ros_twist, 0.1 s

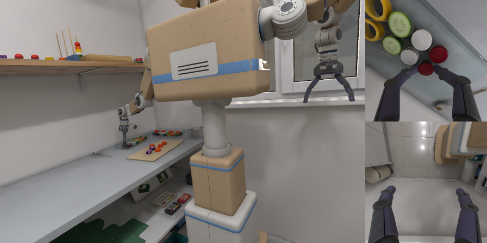R 248 -381 262, 0 0 -100, 0 100 0, 126, tips 0 -74 146, 0 74 147. L 92 765 25, -6 17 -98, -60 -79 -10, 31, tips 0 23 146, 0 -24 147. Base. Camera -714 -370 381, 79 59 -18, 58 -81 -12

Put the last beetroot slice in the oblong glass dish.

right_twist: {linear: {x: 0.000, y: 0.000, z: 0.000}, angular: {x: 0.00, y: 0.00, z: 0.00}}
right_gripper: {position: 0.126}
right_thumb: {thumb_x: 0.000, thumb_y: 0.000, thumb_z: 0.000}
right_index: {index_x: 0.000, index_y: 0.000, index_z: 0.000}
left_twist: {linear: {x: 0.000, y: 0.000, z: 0.000}, angular: {x: 0.00, y: 0.00, z: 0.00}}
left_gripper: {position: 0.033}
left_thumb: {thumb_x: 0.000, thumb_y: 0.021, thumb_z: 0.000}
left_index: {index_x: 0.000, index_y: -0.027, index_z: 0.001}
cmd_vel: {linear: {x: 0.000, y: 0.000}, angular: {z: 0.00}}
